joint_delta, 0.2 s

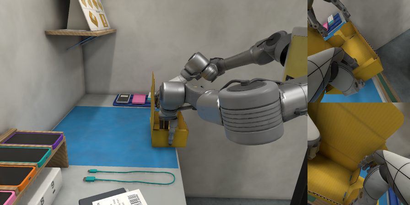R joints 35 58 -49 137 28 -90 75, 547 -228 953, 1 0 -100, 100 -4 1, 95, tips 10 -4 134, 25 106 136, 7 109 135, -11 107 132. L joints 72 36 -82 107 75 -52 -1, 558 -33 879, -1 17 -99, -6 98 17, 4, tips 17 -40 133, 25 -61 134, 6 -62 134, -11 -62 130. Torso joints 745. Base. Camera 633 731 1316, -1 -94 -34, -100 0 3

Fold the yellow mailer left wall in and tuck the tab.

R483502493513462504507508t499491498i500510497m500506499r500509498 L500499500499500500499496t498478491i497513494m500506497r500503499 B500500500
